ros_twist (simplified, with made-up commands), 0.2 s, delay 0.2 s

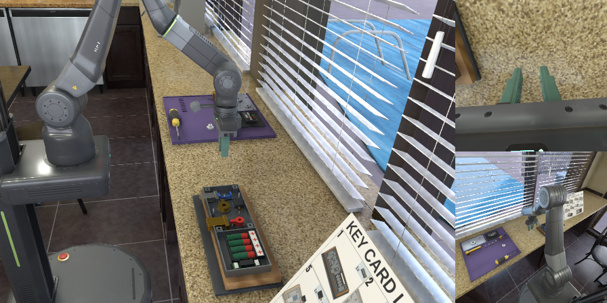R 515 -166 952, -1 0 -100, 2 100 0, 25. Base. Camera 261 -1140 1544, 23 83 -51, 97 -24 5

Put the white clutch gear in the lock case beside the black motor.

twist: {linear: {x: 0.018, y: 0.242, z: 0.000}, angular: {x: 0.00, y: 0.00, z: 0.00}}
gripper: {position: 0.025}
cmd_vel: {linear: {x: 0.000, y: 0.000}, angular: {z: 0.00}}
